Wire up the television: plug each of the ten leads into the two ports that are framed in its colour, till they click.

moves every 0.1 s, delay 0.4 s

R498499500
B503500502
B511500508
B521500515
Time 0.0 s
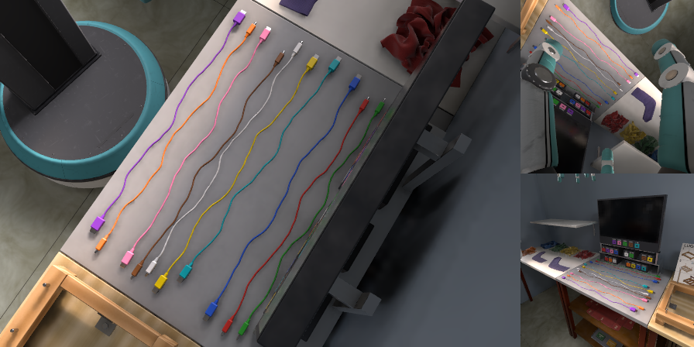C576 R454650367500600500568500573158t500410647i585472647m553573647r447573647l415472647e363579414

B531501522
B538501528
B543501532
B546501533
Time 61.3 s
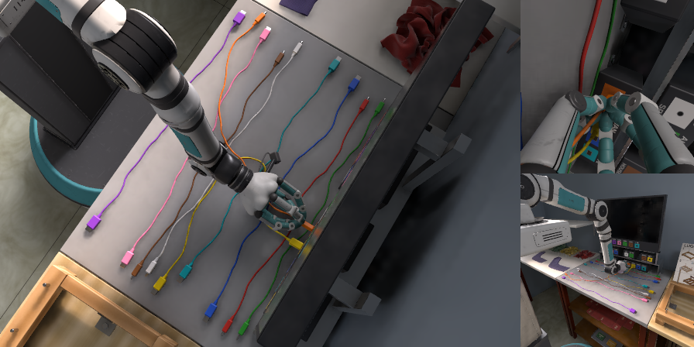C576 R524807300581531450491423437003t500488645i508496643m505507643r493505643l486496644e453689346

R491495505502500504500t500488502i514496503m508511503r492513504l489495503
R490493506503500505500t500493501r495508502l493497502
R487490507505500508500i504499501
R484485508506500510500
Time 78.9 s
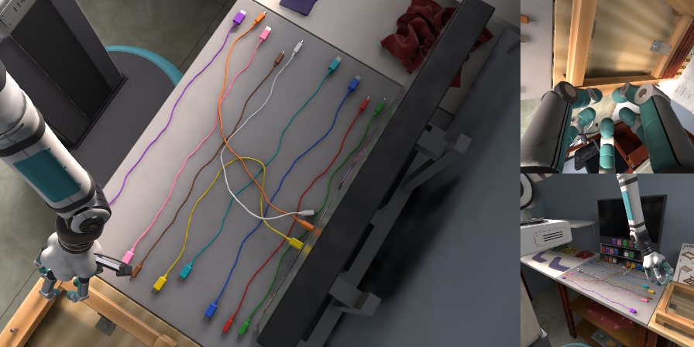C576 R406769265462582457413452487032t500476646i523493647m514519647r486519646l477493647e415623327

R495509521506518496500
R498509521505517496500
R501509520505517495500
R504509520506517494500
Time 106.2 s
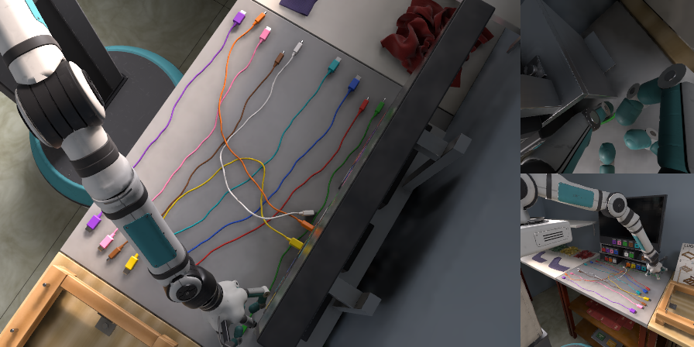C576 R498810243552578465435563543021t500500647i526492609m516522608r484522608l474491608e430685324

R488497511502500504500
R485498514504500506500
R483498516506500508500
R480498517507500510500
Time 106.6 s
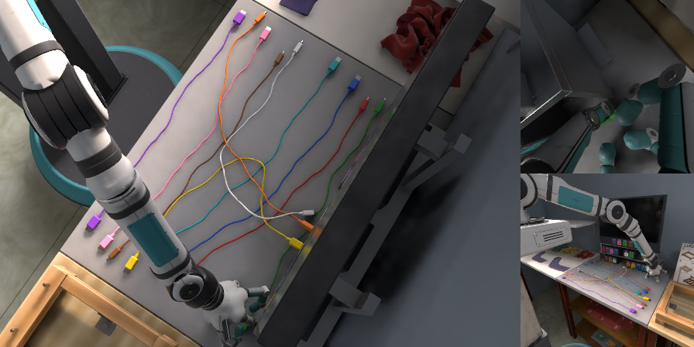C576 R496813244551579466434562544021t500500647i526492609m516522608r484522608l474491608e429687324

R479497519507500511500
R479497520507500510500
R476498522505500508500
R473499524503500505500
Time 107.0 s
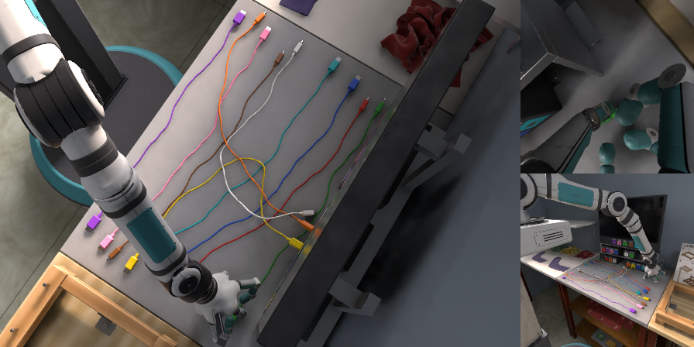C576 R489813250542586472428550548021t500500647i526492609m516522608r484522608l474491608e430679323

R473499523
R475499522
R479499519
R484498515
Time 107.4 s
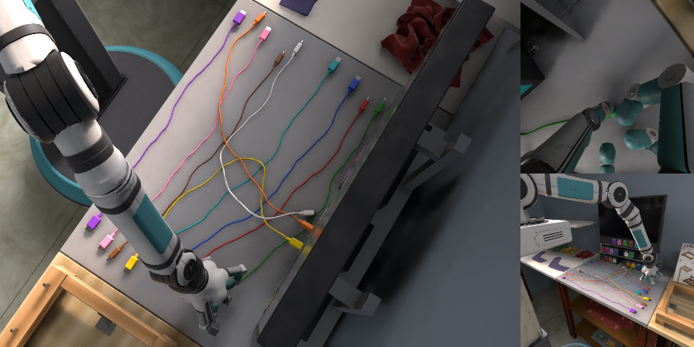C576 R479813259531592478423538551021t500500647i526492609m516522608r484522608l474491608e430670322

R492492509
R498484503
R500474501
R498467502
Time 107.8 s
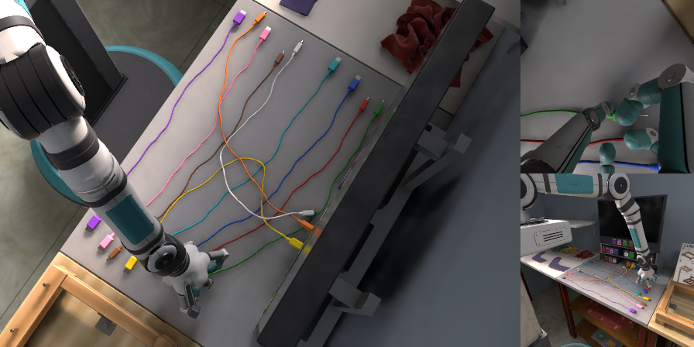C576 R470813267531593479423538551021t500500647i526492609m516522608r484522608l474491608e428664321

R496463503
R495463504
R496467504
R497475503
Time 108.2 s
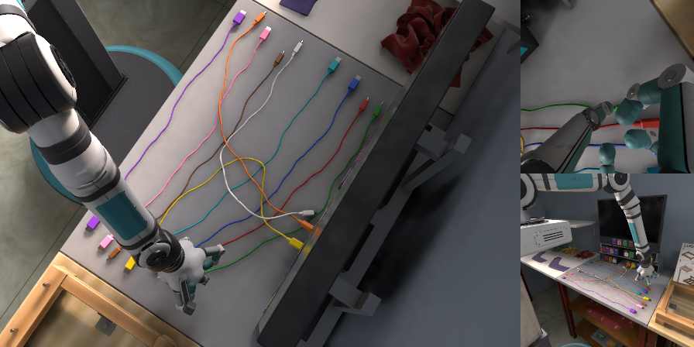C576 R469803267531593479423538551021t500500647i526492609m516522608r484522608l474491608e427654321

R498486503
hold
hold
hold
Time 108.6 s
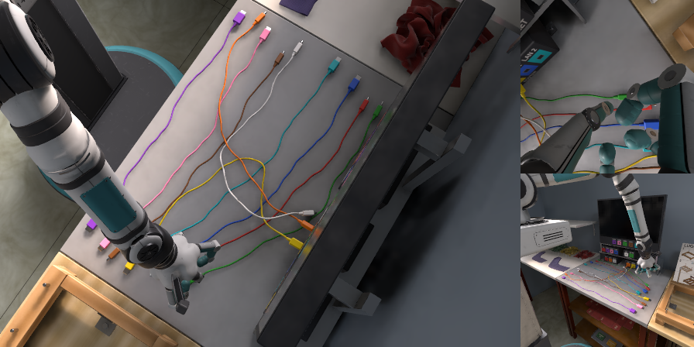C576 R468789268531593479423538551021t500500647i526492609m516522608r484522608l474491608e426641323

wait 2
R500500500498502503500
R500501500495503506500
R500501501493505508500
R500500503491506510500
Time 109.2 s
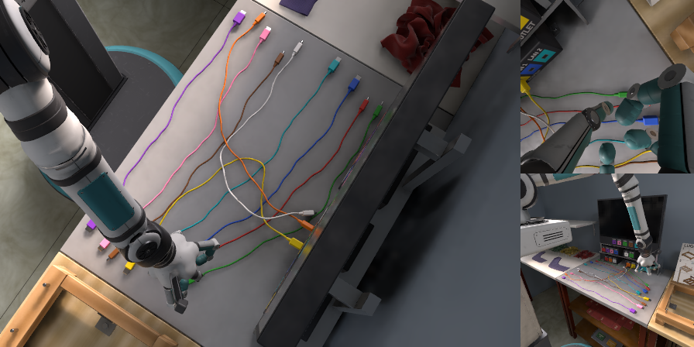C576 R468788268531593479423538551021t500500647i526492609m516522608r484522608l474491608e425640324

R499499504489506511500
R497497505489506512500
R496494504489507511500
R496493505490506510500
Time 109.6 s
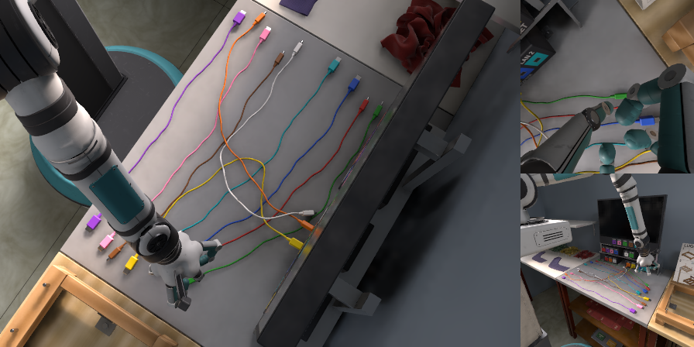C576 R468789268521593470423535553021t500500647i526492609m516522608r484522608l474491608e431640327

R497493505492504508500
R498495504495503505500
R498497502497501503500
R499499501499500501500
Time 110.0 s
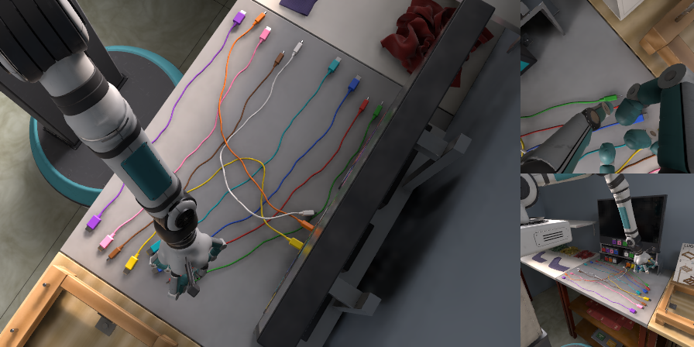C576 R467787269503589454422531555021t500500647i526492609m516522608r484522608l474491608e438639333

R499499500
hold
hold
Rt500494502i501500505m501501505r500501505l499500505
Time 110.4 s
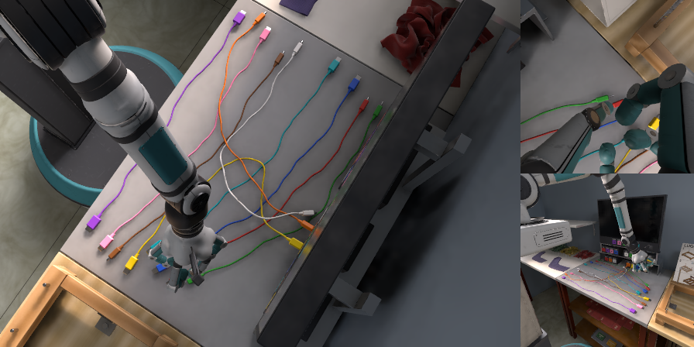C576 R466785270495585448422529555021t500500647i526492609m516522608r484522608l474491608e441639334

Rt500471509i511497523m507509524r494509524l489497524
Rt500439508i534489537m521529538r479529538l466489538
Rt500428499i550484531m531543531r469542531l450484531
Rt500442491i544485514m527537514r473537514l456486514
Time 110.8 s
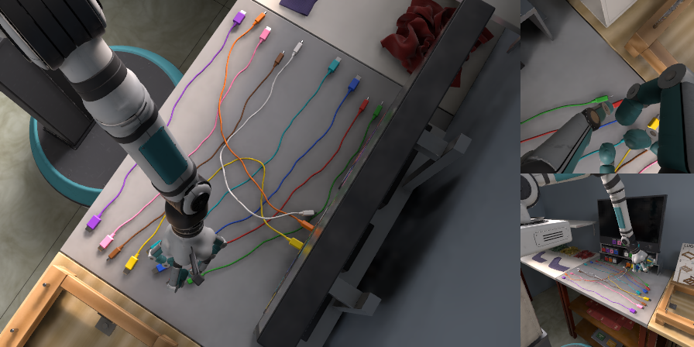C576 R466785269495586448422529556022t500498647i526492610m516522609r484523609l474491609e440639334

Rt500468491i529490501m517524501r482524501l471491501
Rm508511498r492511498
hold
Rt500500499i500500499l500500499
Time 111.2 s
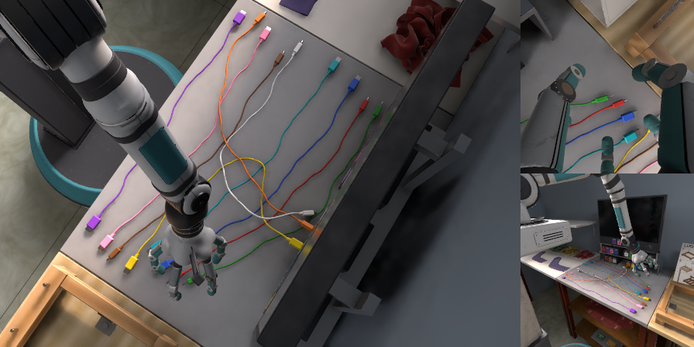C576 R466785269495586448422529555137t500424652i572477648m545562649r455562649l428477648e440639334

R498497500499500501500t500508500i496502500m498497500r502497500l504501500
R495494500499499502500t500511500i493502500m496494500r504494500l507502500
R494493499499499503500t500511500i491503500m494492500r505492500l509503500
R493492498498499503500t500508500i491503500m494492500r506492500l510503500
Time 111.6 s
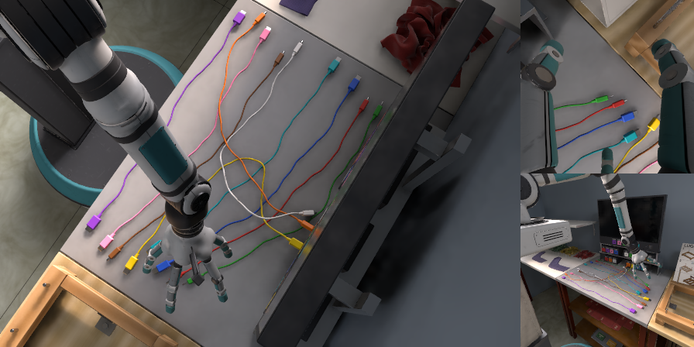C576 R466785269495586448422529555158t500411647i585472647m553572647r447573647l415473647e440639334

R494492498498499504500i490503500m494492500r506492500l510503500
R495493497498499505500t500504500i490503500m494492500r506492500l510503500
R497494495498498506500t500504500i490503500m494492500r506491500l510503500
R497495494498498506500t500505500i490504500m494492500r506491500l510503500
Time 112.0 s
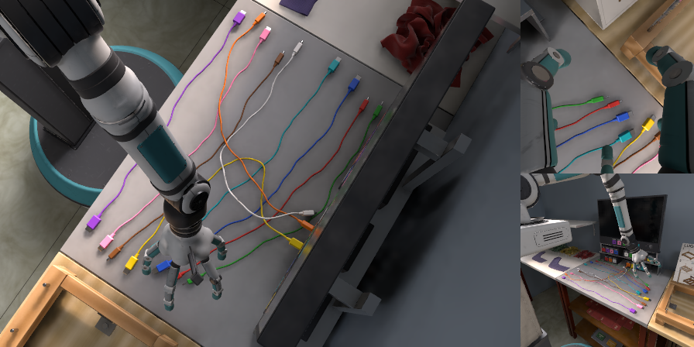C576 R464783269493584447420527554140t500424647i575476647m546564647r453564647l426476647e440637335

R497495494498498506500t500506500i489504500m494492500r506491500l510503500
R498494494499498507500t500507500i489504500m494491500r507491500l511504500
R498495494499499507500t500508500i489503500m494491500r507491500l511504500
R498496495499499507500t500508500i489503500m493491500r507491500l511504500
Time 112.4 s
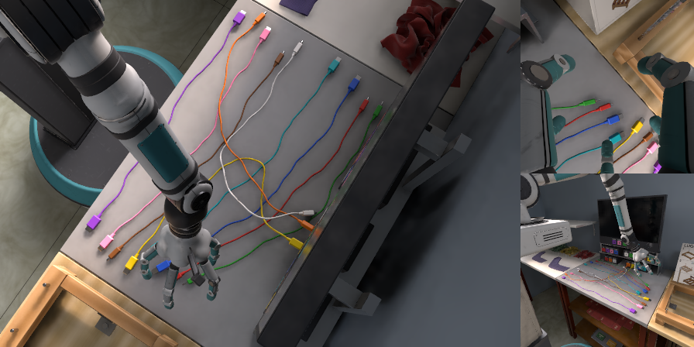C576 R462780267487582444417522551119t500430647i563480647m539554647r461553647l438480647e441637335

R498497496500498508500t500508500i489503500m493491500r507491500l511503500
R498497496500498508500t500508500i489504500m493491500r507491500l511503500
R499497497501499508500t500509499i489504499m493491499r507491499l511503499
R499498499502499508500t500510499i489504499m493491499r507490499l511504499
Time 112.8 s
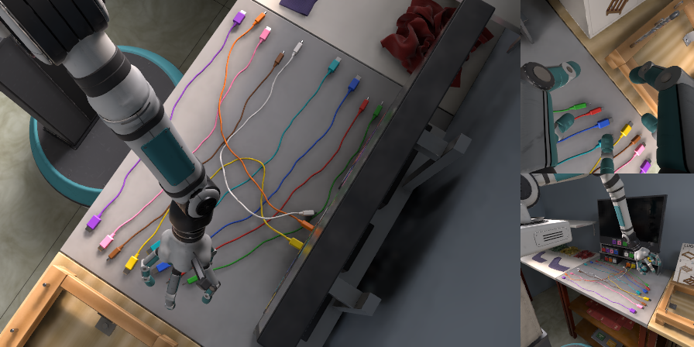C576 R461778264480579442414514549096t500439647i549484647m532543647r469543647l450484647e442639336

R499498499502499507500t500511500i489504500m493490500r507490500l511504500
R499499500502499507500t500511500i489503500m493490500r507490500l511504500
R500499501503499507500t500511500i496501500m494492500r503496500l504501500
R500499502504499507500t500511500i496501500m497496500r503496500l504501500
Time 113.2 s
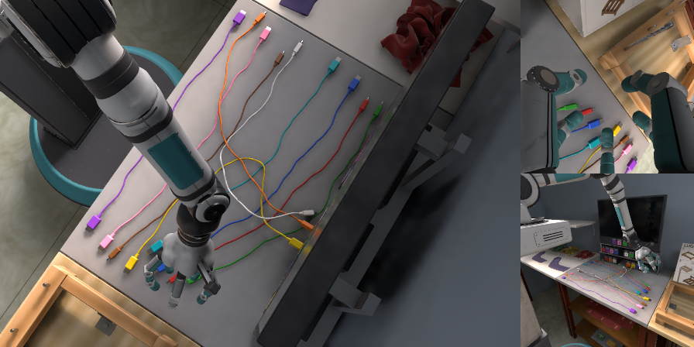C576 R461778262472577443412502547070t500450647i536488646m524533647r477532647l463488646e443641336

R500499502504499507500t500511500i497501500m498497500r502497500l503501500
R500501502504499506500t500501499i498501499m498498499r502498499l503501499
R501502503504499506500t500506498i489504496m493491496r507490496l511504496
R501501504505499506500t500502500i499500500m500499500r500499500l501500500
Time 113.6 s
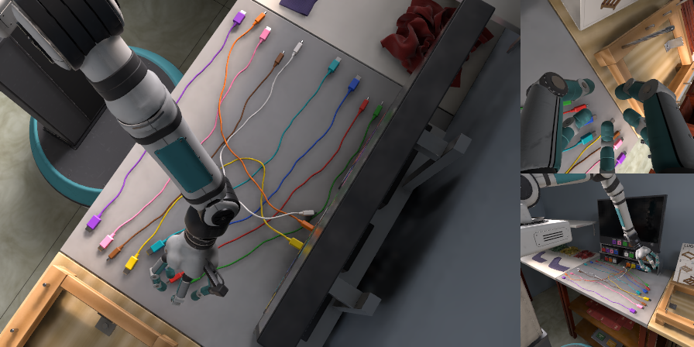C576 R461777263464576446411490545046t500465647i528491647m517523647r483524647l472491647e445644336

R502502504505499506500t500503501
R502503505505499505500t500502500i499500500m499499500r501499500l501500500
R502503505506499505500t500510495i486505493m492489493r508489493l514505493
R502503505506498505500t500501500i502500501m501502501r499502501l498500501
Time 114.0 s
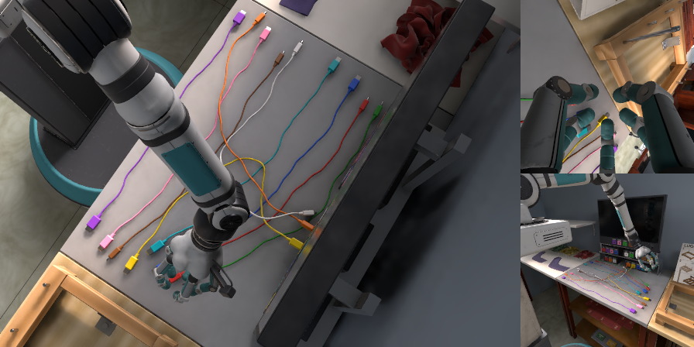C576 R461778264458576451412479543032t500472646i521493645m513518645r487518645l479493645e446647337

R503505505506498505500
R505507505507499504500i509497504l491497504
R505508506507499504500
R505508506507499504500m501501500
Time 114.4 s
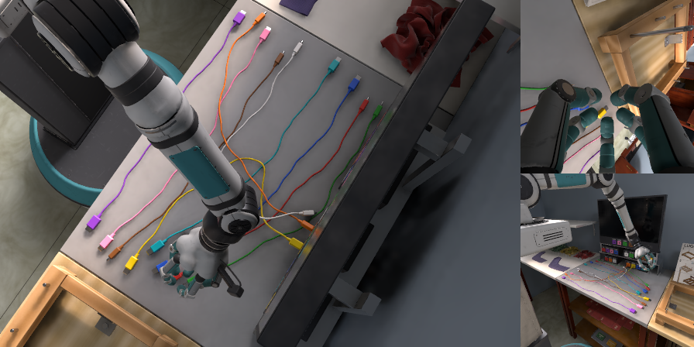C576 R462780266452576456413468539022t500478644i516495643m510514643r490514643l484495643e448651337

R505509506506499503500
R505510506506499502500
R505512506506498502500
R505513505505498502500
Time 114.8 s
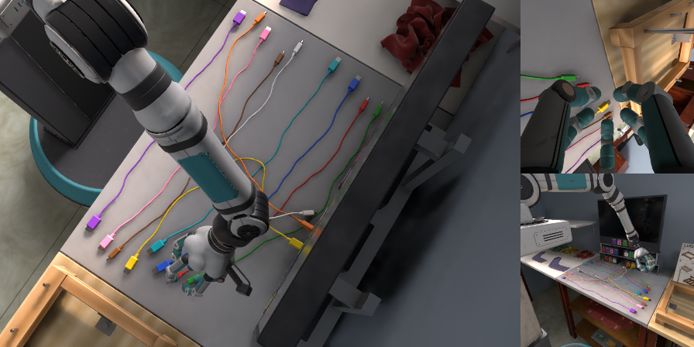C576 R465784269448577463415459534037t500473646i525492647m515521647r485521647l475492647e449658337

R505513504504499501500
R504512503504500501500
R503511502503500501500
R503510501502499500500
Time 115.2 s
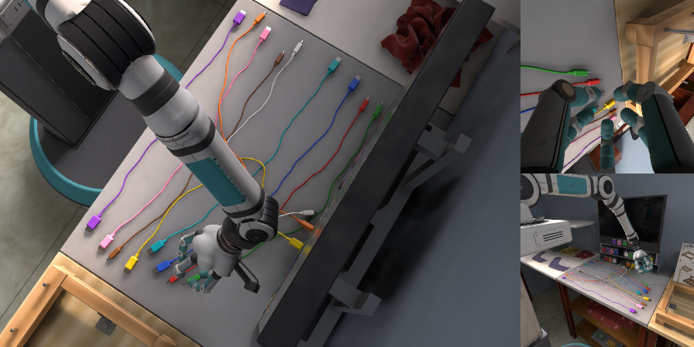C576 R467789271446578469416453528037t500473647i525492647m516521647r485521647l475492647e450665338

R503509501
R502509501501500500500
R501506500
hold
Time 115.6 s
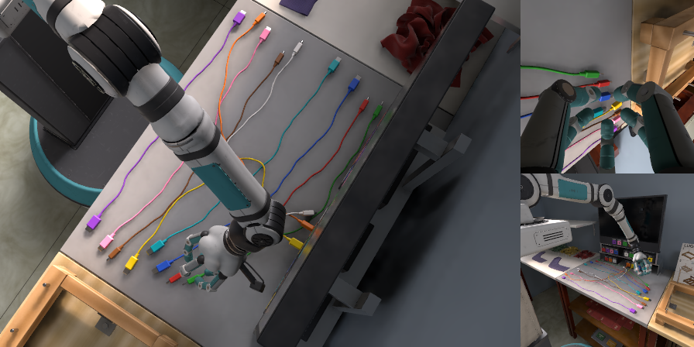C576 R469795272445579472417451525037t500473647i525492647m516521647r485521647l475492647e450673338

R499500501
hold
hold
R497504498
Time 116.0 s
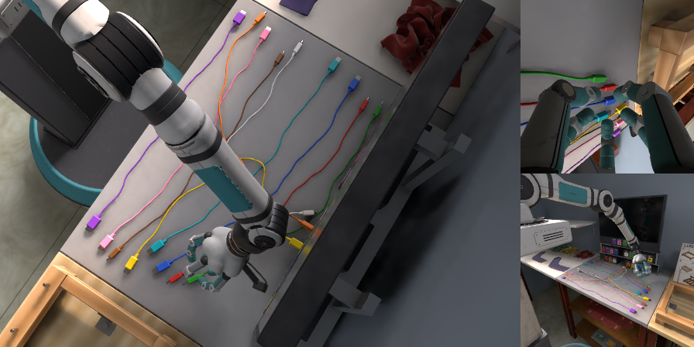C576 R470797272445579473417450525037t500473647i525492647m516521647r485521647l475492647e450677339

R494513495500499500500
R492518493
R491518492
R491515493
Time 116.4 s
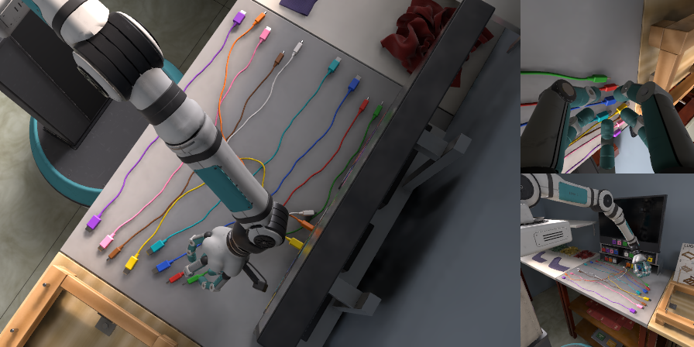C576 R470798272445579473417450525037t500473647i525492647m516521647r485521647l475492647e450678339

R491512494
R492508494
R492506495r501499500l501500500
R494504497t500504500i496501500m498497500r503496500l504501500
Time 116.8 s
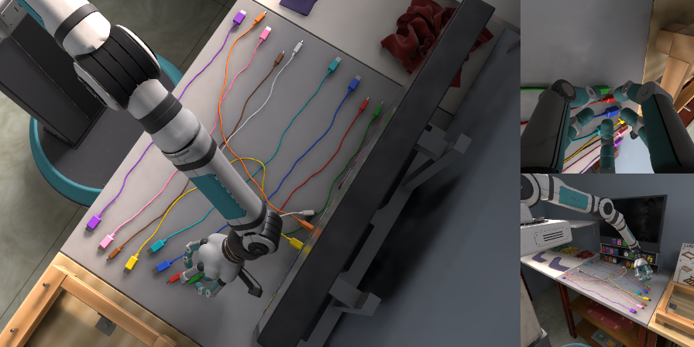C576 R467806269445579473417450524037t500473647i525492647m516521647r485521647l475492647e447688338

R496504500t500505500i495501500m497496500r503495500l505502500
R498503500t500505500i495502500m497496500r503495500l505502500
R499502500t500505500i495502500m497496500r504495500l505502500
R499501501t500499500i495502500m497496500r504495500l501500500
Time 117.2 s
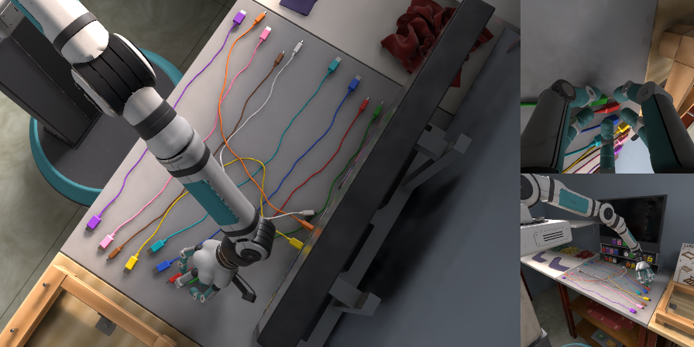C576 R464810266445579472417450524035t500474647i525492647m515521647r485520647l476492647e445692338

Rt500498500i495502500m497496500r504495500
Ri494502499m497496499r504495499
R499500501i494502500m497495500r503495500
Ri495501500m497496500
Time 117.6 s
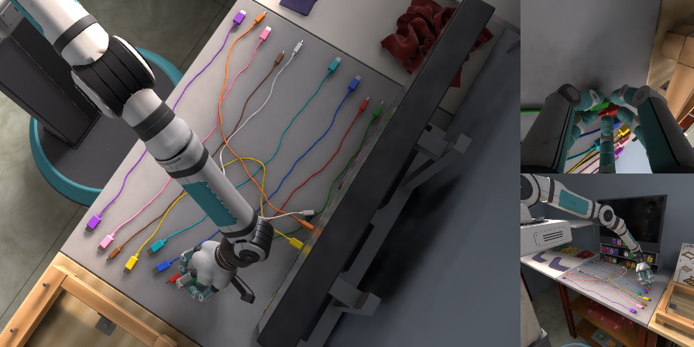C576 R464811266445579472417450524023t500480646i518494647m512516647r490514647l480495647e444694338

Ri496501500m497496500r501498500
Rt500502500i496501498m498497498r503496497l506500498
Rt500506498i491503494m494493494r507491493l512502495
Rt500510496i486505491m492489491r510487490l517504492
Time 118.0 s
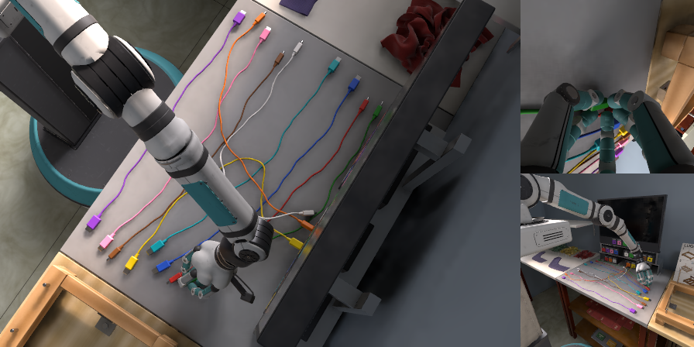C576 R464811266445579472417450524015t500479646i512496647m508511647r493509648l480495647e444694338

Rt500508496i490505493m493491493r508491493l514502493
Rt500505498i493504496m495494496r506494496l510500495
Rm495493496r507494495l511500495
Rt500505497i493505495m495493495
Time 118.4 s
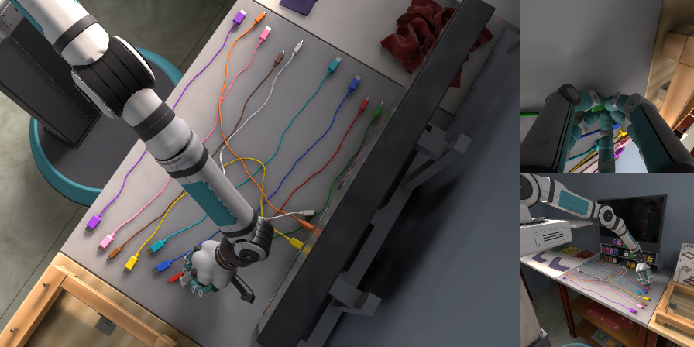C576 R464811266445579472417450524008t500482645i507496645m506508645r495504645l483497646e444694338

R500494501500499500500t500510494i487507490m491488490r511488489l518502490
R502485503t500515491i481509485m487483485r514483484l524504485
R505474505500497500500t500512494i485508489m489486489r512487488l520502489
R507467509499494501500r512487488l519501489
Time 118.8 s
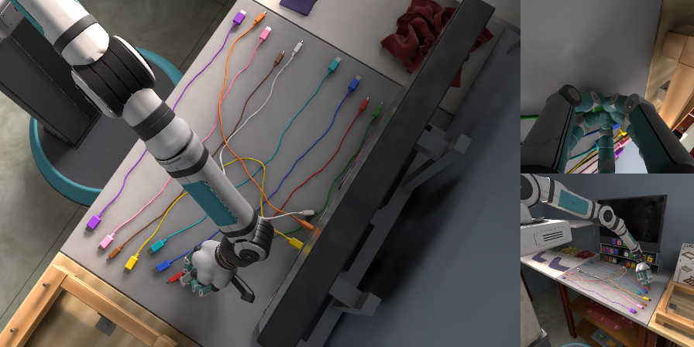C576 R464811266445579472417450524007t500482645i507495645m506508645r495504645l483498646e444694338

R509466513499490502500
R509469516498486502500m489487489
R507476516498483503500
R507483517498482503500
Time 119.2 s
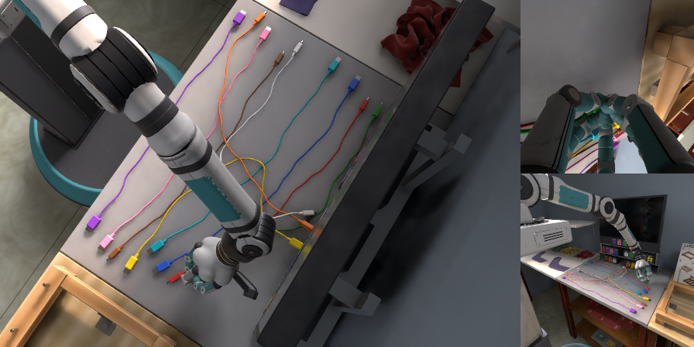C576 R466802268446578469416450520005t500483645i504495643m506506644r495503644l484499645e448679337

R506487517498482503500
R506489516497482502500
R506490515497482502500
R505491515497482502500
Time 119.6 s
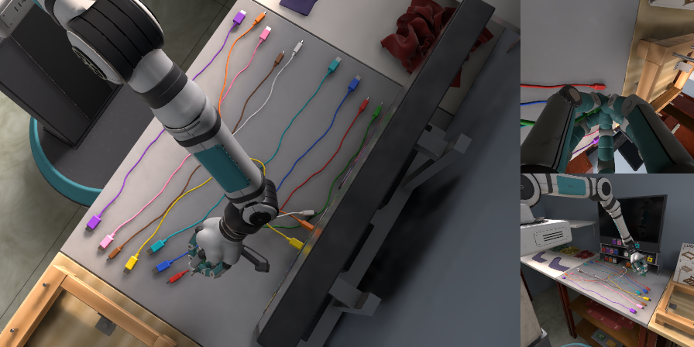C576 R470791275453575454415447501005t500483645i504495643m506506644r495503644l484499645e453661342

R506491515497482502500
R506491515496482501500
R507491514496482501500
R507493514497482501500
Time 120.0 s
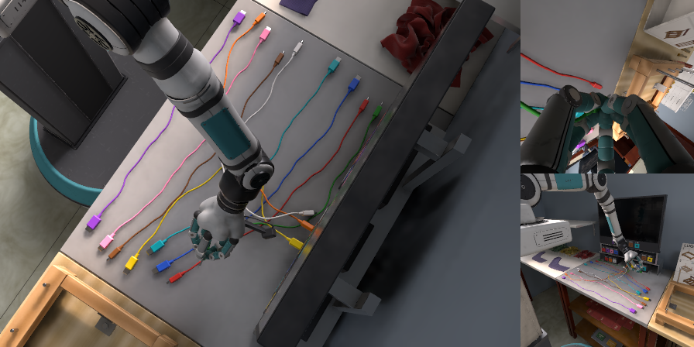C576 R473787281465571439420444480005t500483645i504495643m506506644r495503644l484499645e456652347

R507493514497482500500
R507493514496482500500
R508493513496482500500
R508494513496482500500
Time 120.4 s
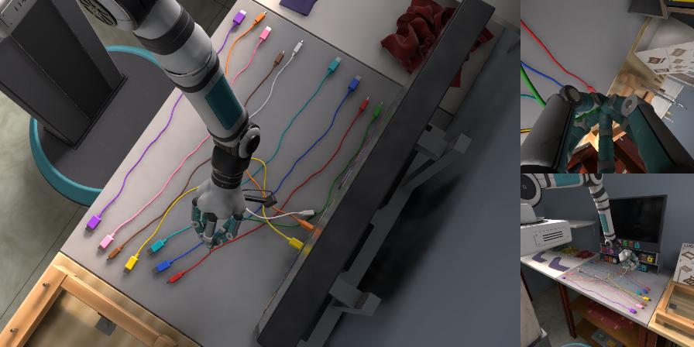C576 R477783287482567428429441462005t500483645i504495643m506506644r495503644l484499645e458646352

R509493513496482499500
R509494512497482499500
R510495511497482499500
R511495510497482499500
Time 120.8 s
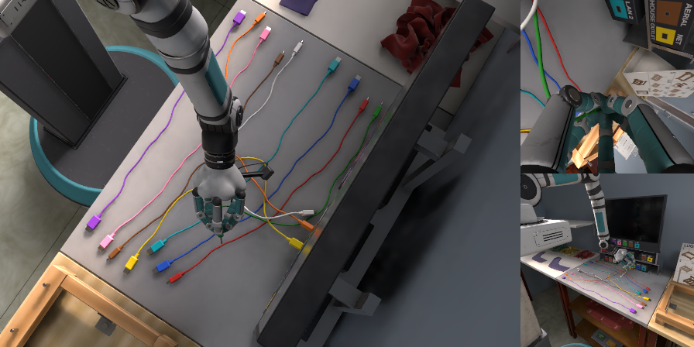C576 R482781293502563422441438448005t500483645i504495643m506506644r495503644l484499645e459642355

R512495510496482498500
R513496509496481498500t500512493
R515497508497481498500t500513493i486508489m489486488r513486487l520501488
R517497506497482498500t500515491i483509486m487484485r514484484l523501485
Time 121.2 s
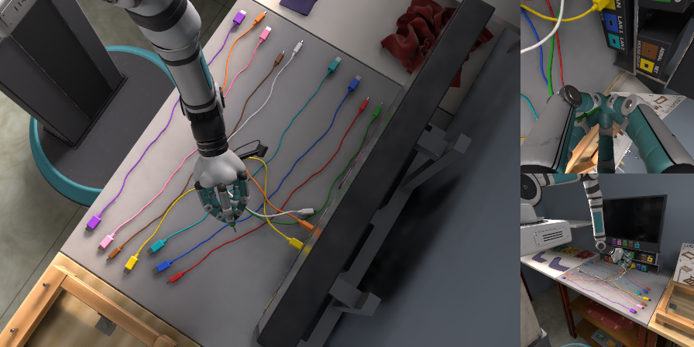C576 R487778298524559423456436437005t500483645i504495643m506506644r495503644l484499645e458641355

R520500504497482497500t500513493i486508489m489486488r513486487l520501488
R525503500498482497500t500515491i483509486m487484485r514484484l523501485
R529506495498485498500t500513493i486508489m489486488r513486487l520501488
R530509490498489498500t500515491i483509486m487484485r514484484l523501486
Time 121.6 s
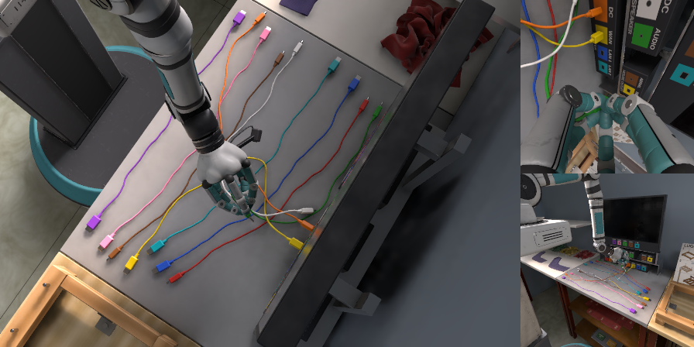C576 R495777302546554430473433431005t500483645i504495643m506506644r495503644l484499645e457642352

R526509489499493499500t500517490i481510484m486482483r516482482l525502484
R519507490500496499500t500518489i480510482m485481481r516481480l526502482
R510504494r517481480l527502482
R502502498t500512493i487508490m489487489r512487488l519501488
